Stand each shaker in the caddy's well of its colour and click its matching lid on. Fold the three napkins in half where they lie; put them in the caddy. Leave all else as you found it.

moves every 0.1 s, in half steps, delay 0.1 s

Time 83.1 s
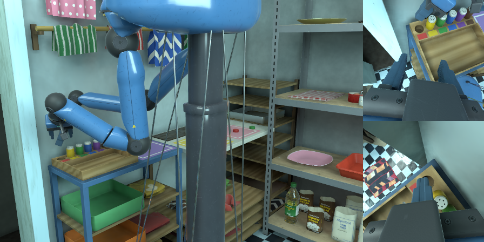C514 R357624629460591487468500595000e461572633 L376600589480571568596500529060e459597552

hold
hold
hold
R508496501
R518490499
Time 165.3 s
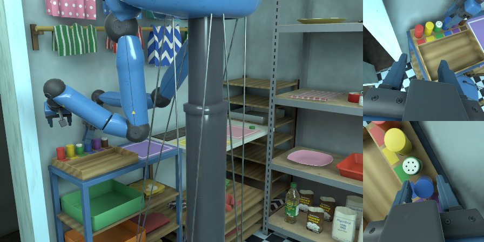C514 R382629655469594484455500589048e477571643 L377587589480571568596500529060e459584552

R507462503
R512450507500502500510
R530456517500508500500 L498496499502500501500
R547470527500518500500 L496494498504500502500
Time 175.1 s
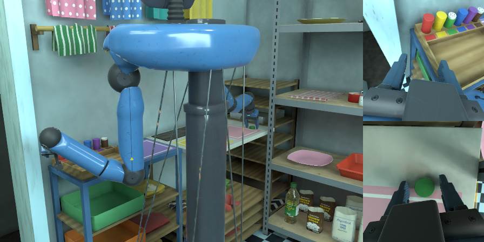C514 R615647785523589539586500449058e561590693 L370619588476553581596500528060e452627552

R500500500499500502460
R500500500500500500460
hold
R500500500500500500460
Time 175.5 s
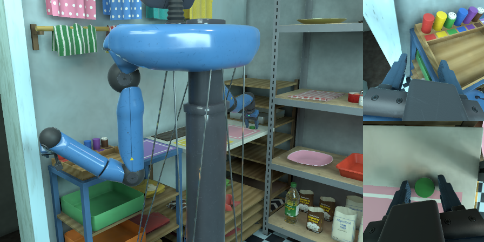C514 R615647785523589539586500449046e561589694 L370619587476553581596500528060e452627552

R501500498500500500490
R501500498500500500490 L500500500
R500500500500500500490
hold
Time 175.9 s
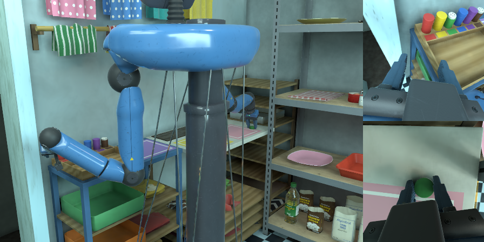C514 R615647785523589539586500449036e561589694 L370619588476553581596500528060e452627552

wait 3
R496494498
R493486497
R487474494
R479460493
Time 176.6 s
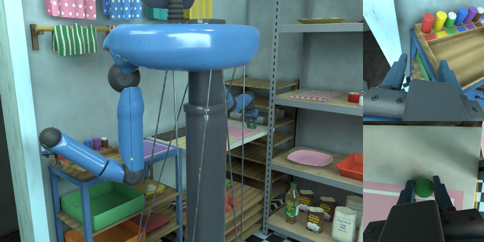C514 R615646785523589539586500449036e560590693 L370619588476553581596500528060e452627552

R464456487
R450460480500498500500
R440474476500488500500
R434488476498478499500
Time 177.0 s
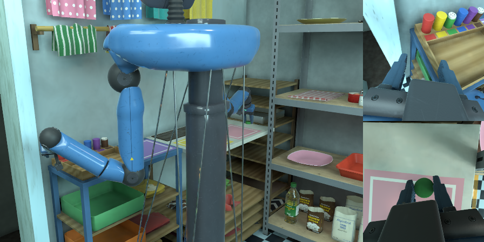C514 R607637782523589540587500450036e556597689 L370619588476553581596500528060e452627552

R425496472498476499500
R418498469499476502500
R412498466499476502500
R410498465500478500500
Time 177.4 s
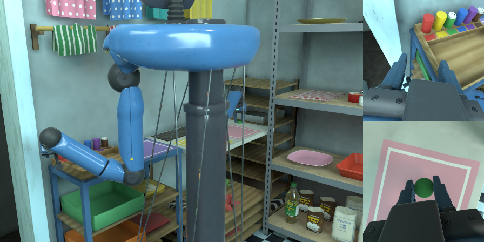C514 R590635776516589543594500465036e548607682 L370619588476553581596500528060e452627552

R410498465500478500500
R412498466499476502500
R412498466499476502500
R410498465500476500500
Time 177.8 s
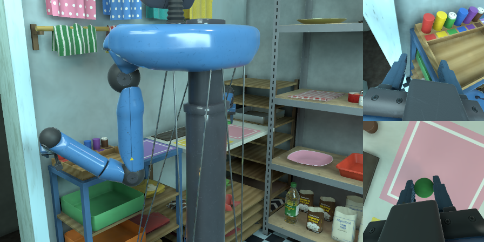C514 R571634768508589545598500482036e540615673 L370619588476553581596500528060e452627552

R410498465500476500500
R410498465499478502500
R410498465499478502500
R411498464498476499500
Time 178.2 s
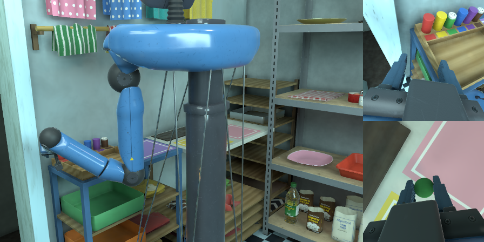C514 R551634760501589546600500499036e533620665 L370619588476553581596500528060e452627552

R409496463500476500500
R407496464499476502500
R409498465499476502500
R411498464499476502500
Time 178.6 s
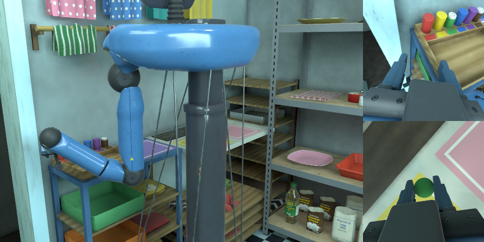C514 R531633752493589545599500517036e527623658 L370619588476553581596500528060e452627552

R413496464499476502500
R413496464500476500500
R413496464500478500500
R411496464499478502500
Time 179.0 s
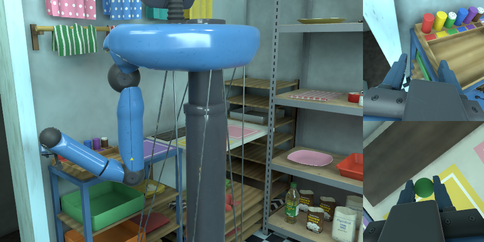C514 R511632744485589543594500535036e522624652 L370619588476553581596500528060e452627552

R411496464499476502500
R413496464500476500500
R413496464500478500500
R413496464499478502500
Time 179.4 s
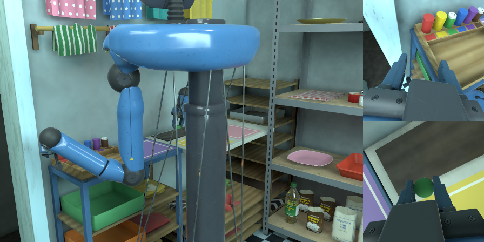C514 R491631735478589539586500550036e519625649 L370619588476553581596500528060e452627552

R412496462499474502500
R411496459499472502500
R414494456499472502500
R420494454500474500500
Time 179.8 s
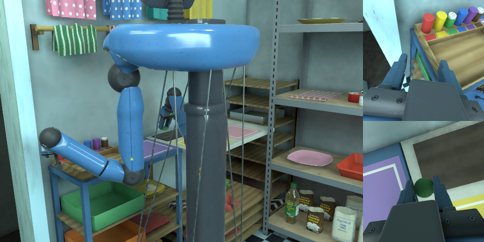C514 R472631727470589534575500566036e515625648 L370619588476553581596500528060e452627552

R421494451500474500500
R422492444499474502500
R426492440499474502500
R429492438500474500500
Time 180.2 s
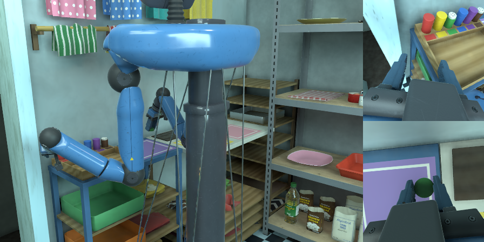C514 R454629715464589527561500580036e511625647 L370619588476553581596500528060e452627552

R430492435498472499500
R429492432497470501500
R431492433499470502500
R434492432500470500500
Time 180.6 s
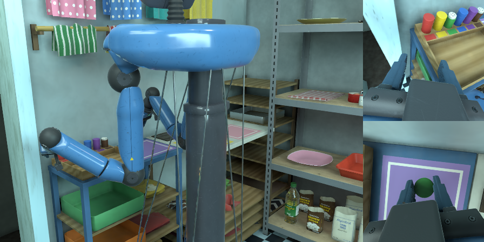C514 R438628701459589519542500591036e507624646 L370619588476553581596500528060e452627552

R434490432500470500500
R432490431499470502500
R432492431499470502500
R434492432499470502500
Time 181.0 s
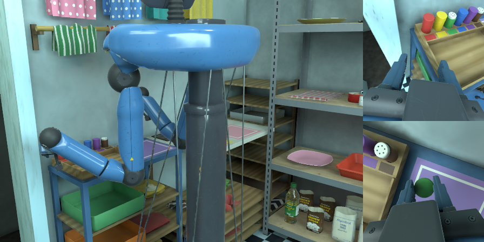C514 R422626685456589509520500598036e500623645 L370619588476553581596500528060e452627552

R435490435498470499500
R435490435498470499500
R434490432499470502500
R433490429499470502500
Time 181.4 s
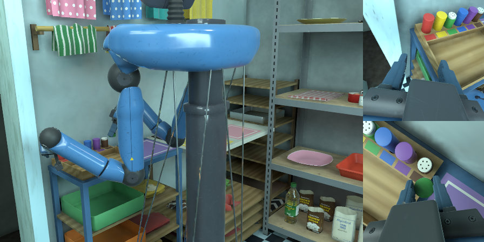C514 R408624670456590499497500600036e491620645 L370619588476553581596500528060e452627552

R434492430500472500500
R435492433500472500500
R436490435499470502500
R438490438499470502500
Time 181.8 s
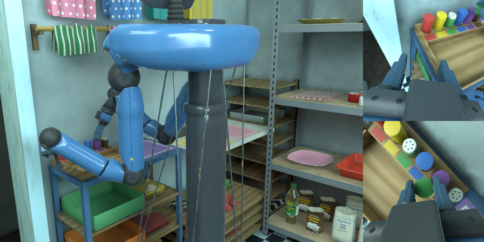C514 R393622655457590489475500597036e481616643 L370619587476553581596500528060e452627552

R446498455500478500500
R455504474500486500500
R461512494
R464518508
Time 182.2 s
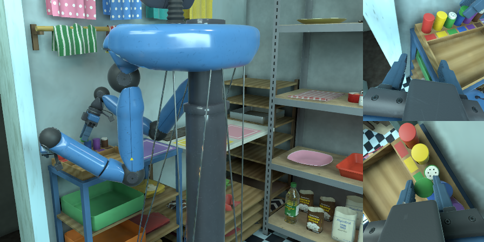C514 R380622644460590481458500591036e471610641 L370619587476553581596500528060e452627552

R474514510
R483508508
hold
hold
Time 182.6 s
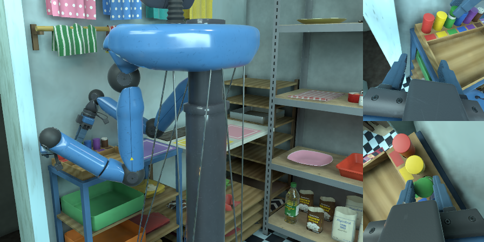C514 R374625646460589481458501591036e468608642 L370619588476553581596500528060e452627552

hold
hold
R499500502
R499502502
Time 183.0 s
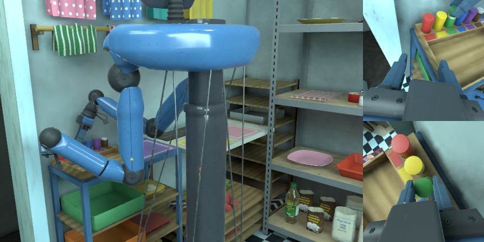C514 R374625646459589481458500591036e468608642 L370619588476553581596500528060e452627552

R499504502
R499506502
R499508502
R501508503
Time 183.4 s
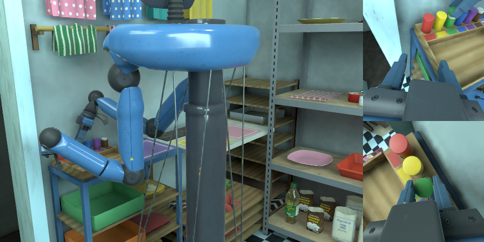C514 R374626647459589481458500591036e468608642 L370619587476553581596500528060e452627552

R502508501
R500508500
R498510499
R500508500
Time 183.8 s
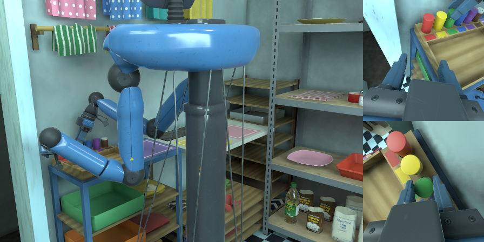C514 R374628647459589481458500591036e469608642 L370619588476553581596500528060e452627552

R503508499
R500512500
R500514500
R500514500
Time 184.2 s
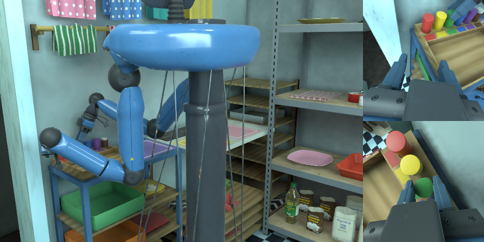C514 R374629647459589481458500591036e469609642 L370619587476553581596500528060e452627552

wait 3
R500512500
R500510500
R500506500
R500502500
R500496500
R500492500
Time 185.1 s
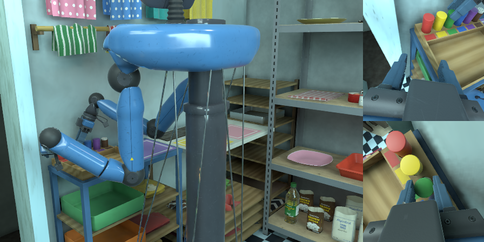C514 R374629647459589481458500591036e469609642 L370619587476553581596500528060e452627552

R500490500
hold
hold
R500498500
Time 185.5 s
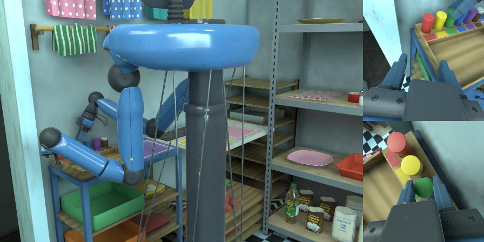C514 R374628647459589481458500591036e468608642 L370619588476553581596500528060e452627552

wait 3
R500502500
R500504500
R503506499
R503504499
R500502500500500500515
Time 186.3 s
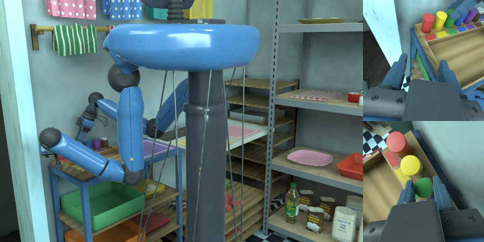C514 R374628647459589481458500591036e469608642 L370619588476553581596500528060e452627552

R500500500500500500512
hold
R500500500
hold
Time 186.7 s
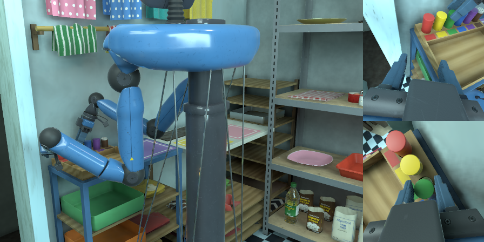C514 R374629647459589481458500591048e469608642 L370619588476553581596500528060e452627552

hold
R500498500
R502490501
R506482501
R514466502
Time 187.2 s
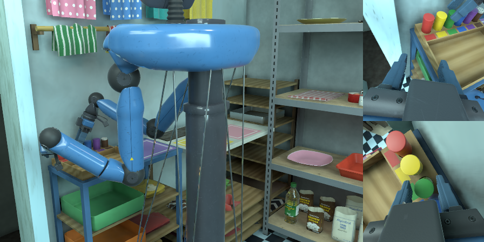C514 R374628647459589481458500591048e469608642 L370619588476553581596500528060e452627552

R524458506500502500510
R537468514499512502500
R551488522498522504500
R562498529498528504500
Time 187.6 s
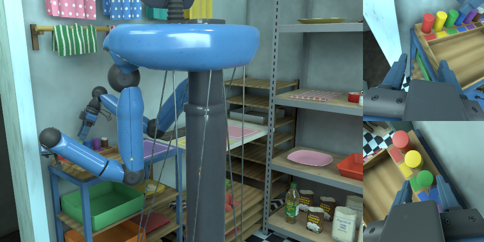C514 R379621648458589483462500592048e471609643 L370619587476553581596500528060e452627552

R569504532498530504500
R577508538500530504500
R581508544500528504500
R574508550499528502500
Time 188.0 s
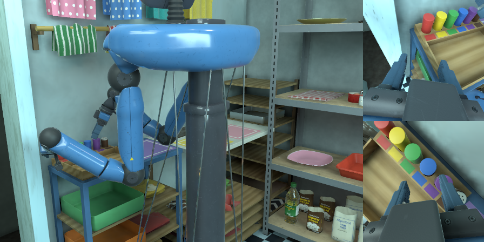C514 R394621656452587492484500599058e484618642 L370619588476553581596500528060e452627552

R566508553499530502500
R557508555500530500500
R551508557500530500500
R557508564500530500500
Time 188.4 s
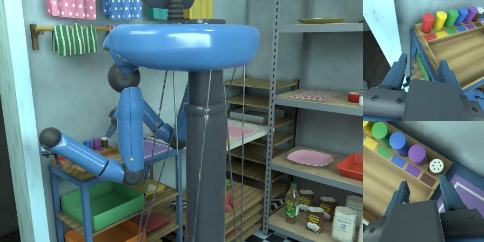C514 R410623667450586503506500600058e496622641 L370619588476553581596500528060e452627552

R565510572501530498500
R567512573501530498500
R565510572500530500500
R564510574500528500500
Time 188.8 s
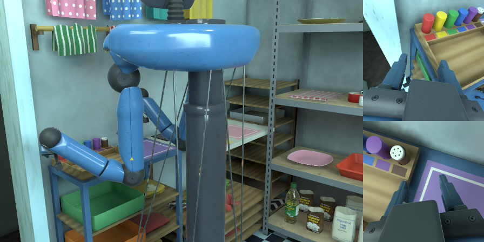C514 R423625683452586514529501596058e504625642 L370619588476553581596500528060e452627552

R566510574501528498500
R568510573501528498500
R568510573500526500500
R567510573500524500500
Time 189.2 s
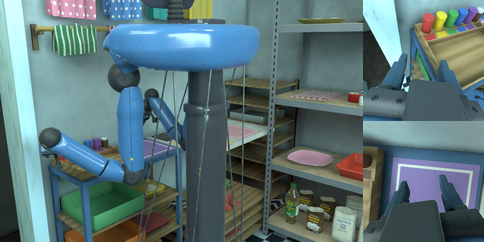C514 R438627699456587524549501587058e510625642 L370619587476553581596500528060e452627552

R566510570501524498500
R567508571501524498500
R569506571501524498500
R570506570503526499500
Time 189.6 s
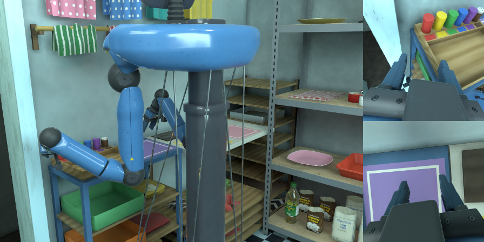C514 R453629715461587531564501577058e513626644 L370619587476553581596500528060e452627552

R571506568501526498500
R573504569500526500500
R572504570500526500500
R571504568501524498500
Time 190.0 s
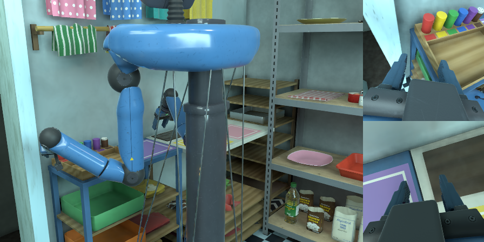C514 R469631731468587538578501563058e515625648 L370619587476553581596500528060e452627552

R571504568501522498500
R571504568503522499500
R573504569502522501500
R573504567500520500500
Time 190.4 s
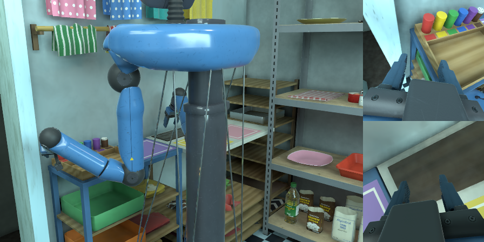C514 R485632746476587543588500548058e517623655 L370619588476553581596500528060e452627552

R572502566501520498500
R570504565501520498500
R570504565500520500500
R570502565500520500500
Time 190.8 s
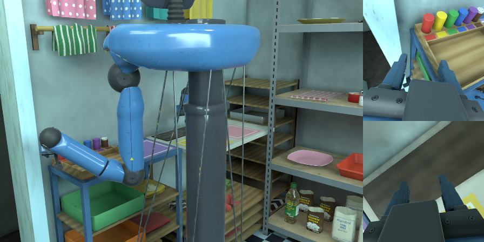C514 R501633761483587547594500534058e519621664 L370619588476553581596500528060e452627552

R572502566501522498500
R573504567501522498500
R573504569500522500500
R571502568502520501500
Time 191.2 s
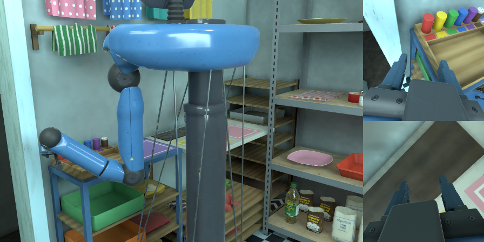C514 R518634776491587548598500519058e523616675 L370619588476553581596500528060e452627552

R572502566503520499500
R572504564501520498500
R570502565500520500500
R570502565500520500500
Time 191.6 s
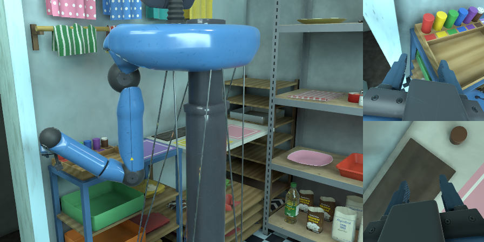C514 R534635791498587549600500503058e528608686 L370619588476553581596500528060e452627552

R569502563501520498500
R558502553501518498500
R545500541502514501500
R529500528502508501500
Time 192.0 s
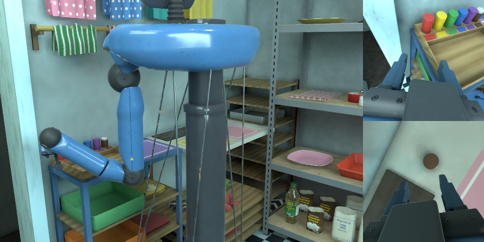C514 R549636805506587549599500488058e533596698 L370619588476553581596500528060e452627552

R515500515501504498500
R506500507
hold
hold
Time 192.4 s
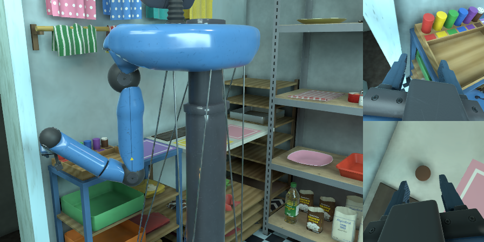C514 R553636809508587549599500484058e535591701 L370619588476553581596500528060e452627552

hold
R499502502
R500506504
R500514509
R503522514500502500500
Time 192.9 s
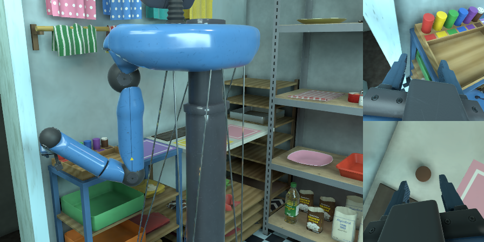C514 R553637809508587549599500484058e535591702 L370619588476553581596500528060e452627552

R502528520
R501532522
R503528519
R503522514
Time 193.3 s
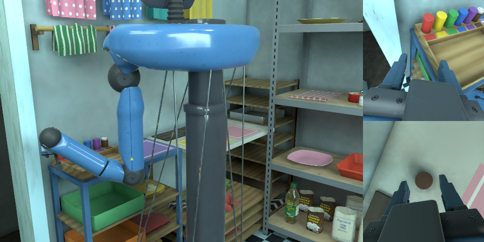C514 R554643813508587549599500483058e536584706 L370619588476553581596500528060e452627552

R500514509
R500508504
hold
hold
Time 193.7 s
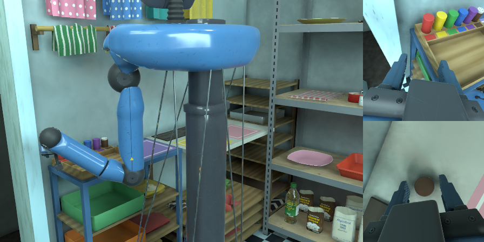C514 R554647816508587549599500483058e536577710 L370619588476553581596500528060e452627552

hold
hold
R500500500502500501460
R500500500502500501460
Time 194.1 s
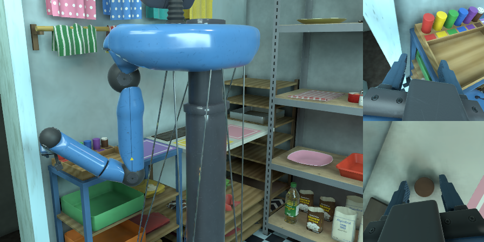C514 R554647816508587549599500483058e536577710 L370619588476553581596500528060e452627552

R500500500500500500460
hold
R500498500500500500460
R500500500500500500464
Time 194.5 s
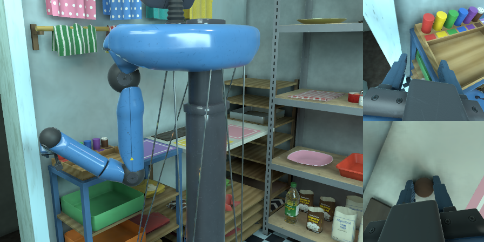C514 R554647816508586550599500483036e536578710 L370619588476553581596500528060e452627552

hold
hold
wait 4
R499494497
R499486493
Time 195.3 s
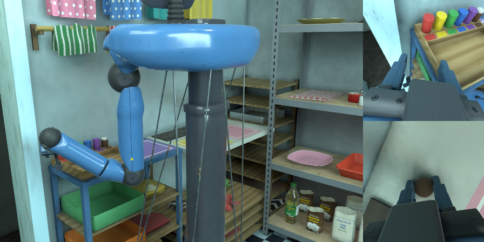C514 R554647816508586550599500483036e536577710 L370619588476553581596500528060e452627552

R494472489
R491462481
R479456469
R466458457500498500500
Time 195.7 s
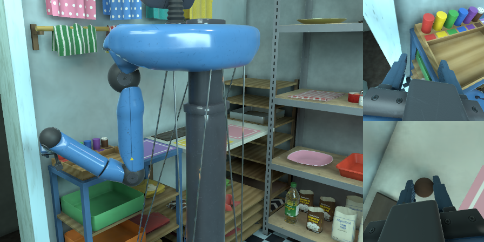C514 R553641813508586550599500483036e535586705 L370619588476553581596500528060e452627552

R457474453500490500500
R451490452498480499500
R441496446498476499500
R432496440500478500500
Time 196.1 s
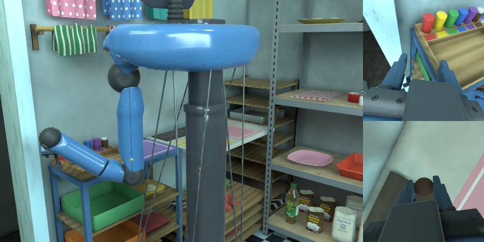C514 R544635803505586550600500491036e531599696 L370619587476553581596500528060e452627552

R429496437499478502500
R431496437499478502500
R431496437500478500500
R428498436498478499500
